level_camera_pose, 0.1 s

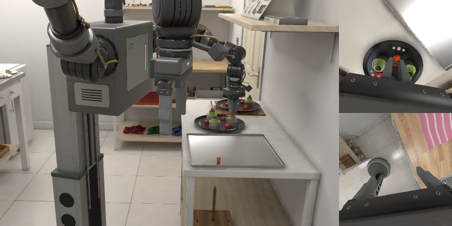R 12 219 657, 0 100 0, -25 0 -97, 110. L 330 538 1734, 0 100 -1, -86 -1 -51, 16. Base. Camera 1521, 0 30 95, 100 -2 0
R503555414500600500475500403110 L583634683500600499414499449016 B500500500

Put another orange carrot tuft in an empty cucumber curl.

L585633696500600500414500449016
